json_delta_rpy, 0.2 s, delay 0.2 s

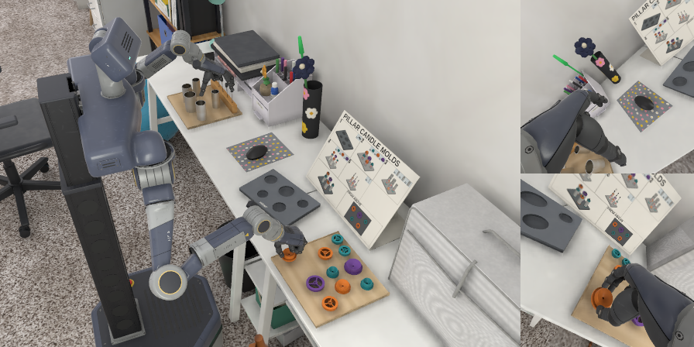R 442 -322 51, 1 0 -100, 100 9 1, 33, tips 15 23 124, 24 70 125, 6 71 125, -10 40 62, -21 40 56. L 416 324 287, 0 0 -100, -100 0 0, 96, tips 15 12 123, 23 -106 124, 6 -106 125, -10 -40 66, -22 -39 60. Base. Camera -19 -1336 1323, 26 72 -65, 94 -35 -1

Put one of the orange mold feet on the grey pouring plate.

{"right": {"position": {"x": 10.5, "y": 44.0, "z": 4.3}, "rotation": {"roll": 0.0, "pitch": 0.1, "yaw": 1.4}, "grip": 0.19, "ring": {"ring_x": 0.1, "ring_y": 0.4, "ring_z": -1.2}, "little": {"little_x": -0.1, "little_y": 0.6, "little_z": -1.0}}}
